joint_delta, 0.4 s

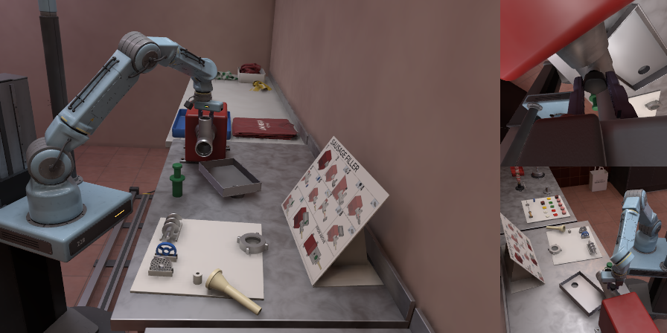R joints -49 38 29 80 -42 80 -37, 290 525 1028, -1 -1 -100, 100 8 -1, 30. Torso joints 501. Base. Camera 926 -817 1487, -28 88 -39, 94 33 7

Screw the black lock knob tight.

R472502460482520503743494 B500500500
